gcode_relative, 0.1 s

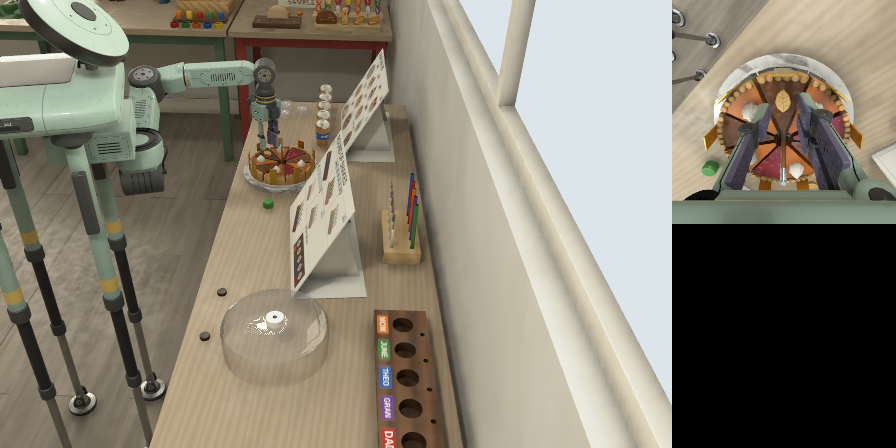R 613 319 95, 0 0 -100, 83 56 0, 32. Base. Camera 369 -1531 1045, 21 80 -57, 97 -24 2

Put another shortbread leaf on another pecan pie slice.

G91 G1 X15.0 Y-1.7 Z10.2 A0.0 B-0.1 C-4.9 S37.3
